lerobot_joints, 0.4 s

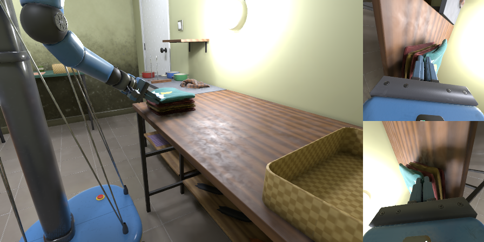R joints -50 -20 85 -66 -44 2, 381 -78 80, 83 0 -56, -56 1 -83, 7. L joints -53 -19 84 -67 -46 4, 381 65 79, 83 0 -55, 55 0 83, 7. Torso joints 842. Base. Camera 43 -942 324, 44 82 -35, 88 -48 -2
{"right_j1.pos": -49.7, "right_j2.pos": -20.4, "right_j3.pos": 85.4, "right_j4.pos": -65.7, "right_j5.pos": -43.8, "right_j6.pos": 2.0, "right_grip.pos": 8, "left_j1.pos": -52.5, "left_j2.pos": -18.9, "left_j3.pos": 83.8, "left_j4.pos": -66.6, "left_j5.pos": -46.1, "left_j6.pos": 3.8, "left_grip.pos": 7, "t1.pos": 842.4, "forward.pos": 0.0, "left.pos": 0.0, "turn_left.pos": 0.0}

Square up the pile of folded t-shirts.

{"right_j1.pos": -49.3, "right_j2.pos": -20.3, "right_j3.pos": 85.2, "right_j4.pos": -65.6, "right_j5.pos": -43.5, "right_j6.pos": 1.8, "right_grip.pos": 30, "left_j1.pos": -52.3, "left_j2.pos": -18.8, "left_j3.pos": 83.6, "left_j4.pos": -66.8, "left_j5.pos": -45.9, "left_j6.pos": 3.8, "left_grip.pos": 30, "t1.pos": 842.1, "forward.pos": -0.1, "left.pos": 0.2, "turn_left.pos": 0.0}
